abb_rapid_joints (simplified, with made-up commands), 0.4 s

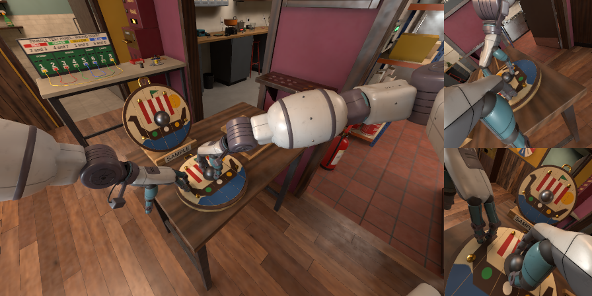R joints 125 58 -115 123 50 -46 58, 655 -165 871, 0 1 -100, 91 42 0, 43, tips 22 26 154, 30 87 154, 6 90 154. L joints -39 146 43 117 90 -15 2, 603 10 863, 1 0 -100, -27 96 -1, 119, tips 21 14 152, 30 -130 154, 6 -130 154. Torso joints 422. Base. Head -23 41. Camera 219 -32 1383, 70 -29 -65, -39 -92 0
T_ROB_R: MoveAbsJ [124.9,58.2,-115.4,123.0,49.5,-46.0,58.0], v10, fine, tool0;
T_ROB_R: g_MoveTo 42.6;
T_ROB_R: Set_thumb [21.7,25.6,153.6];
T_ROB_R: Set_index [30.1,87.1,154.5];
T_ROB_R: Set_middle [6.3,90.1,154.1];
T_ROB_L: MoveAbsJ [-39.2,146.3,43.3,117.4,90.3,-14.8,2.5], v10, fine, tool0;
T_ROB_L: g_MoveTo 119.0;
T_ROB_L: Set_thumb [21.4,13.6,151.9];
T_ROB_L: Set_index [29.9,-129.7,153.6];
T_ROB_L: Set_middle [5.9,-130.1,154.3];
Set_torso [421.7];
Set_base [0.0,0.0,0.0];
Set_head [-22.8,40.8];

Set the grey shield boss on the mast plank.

T_ROB_R: MoveAbsJ [119.2,50.1,-109.2,125.1,41.5,-80.0,102.7], v100, fine, tool0;
T_ROB_R: g_MoveTo 27.7;
T_ROB_R: Set_thumb [21.6,36.1,151.4];
T_ROB_R: Set_index [29.0,79.6,152.9];
T_ROB_R: Set_middle [6.4,88.4,153.8];
T_ROB_L: MoveAbsJ [-41.7,145.5,45.0,116.7,88.4,-16.1,2.8], v30, fine, tool0;
T_ROB_L: Set_thumb [21.4,13.5,151.9];
T_ROB_L: Set_index [29.9,-129.6,153.6];
T_ROB_L: Set_middle [5.8,-130.1,154.5];
